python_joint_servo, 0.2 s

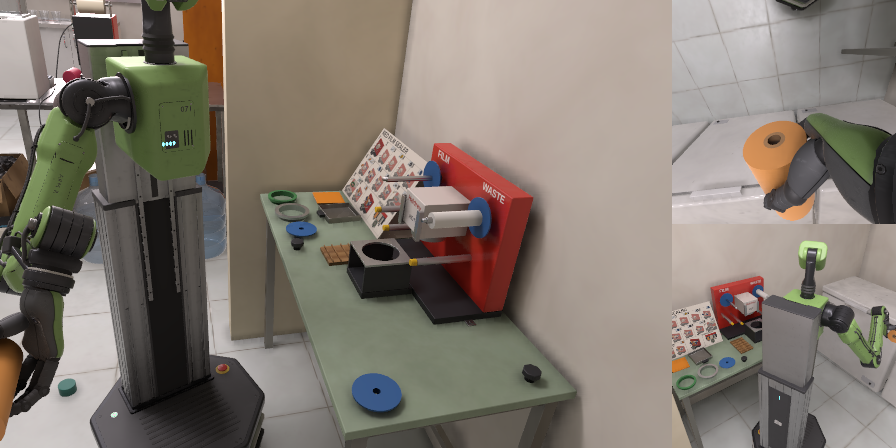R joints 21 30 114 -107 -115, 518 -437 266, 47 -85 -22, 9 30 -95, 74, tips 16 5 125, 21 95 126, 4 93 126, -12 90 121. Torso joints 701. Base. Camera 1160 -400 775, -68 58 -44, 61 78 8
arm.servo_j([0.373, 0.530, 1.997, -1.867, -2.010])
arm.gripper.move(0.074)
arm.move_thumb(0.016, 0.005, 0.125)
arm.move_index(0.021, 0.095, 0.126)
arm.move_middle(0.004, 0.093, 0.126)
arm.move_ring(-0.012, 0.090, 0.121)
torso.move(0.701)
base.move(0.000, 0.000, 0.000)

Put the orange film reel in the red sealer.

arm.servo_j([0.372, 0.530, 2.004, -1.869, -2.009])
arm.gripper.move(0.060)
arm.move_thumb(0.015, 0.032, 0.122)
arm.move_index(0.021, 0.087, 0.128)
arm.move_middle(0.004, 0.079, 0.125)
arm.move_ring(-0.012, 0.087, 0.121)
base.move(-0.058, 0.000, 0.000)
